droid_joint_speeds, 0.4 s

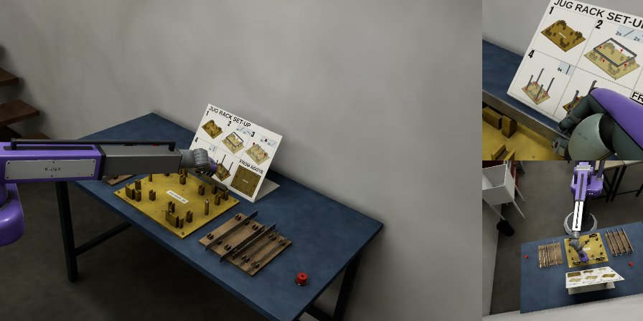R joints -3 78 262 47 -51 -39, 848 186 61, -9 40 -91, 88 45 11, 0, tips 15 43 121, 21 57 122, 4 55 123, -12 54 119, -28 66 107. Torso joints 698. Base. Camera 113 -1299 1105, 46 73 -50, 87 -49 9

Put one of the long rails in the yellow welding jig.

[0.00, -0.03, 0.008, 0.02, 0.02, -0.03, 1.00, -0.001, -0.003, 0.003, 0.000, 0.000, 0.000, 0.000, 0.000, 0.000, -0.001, -0.003, -0.001, 0.000, 0.002, 0.000, 0.000, 0.000, 0.000, 0.000]
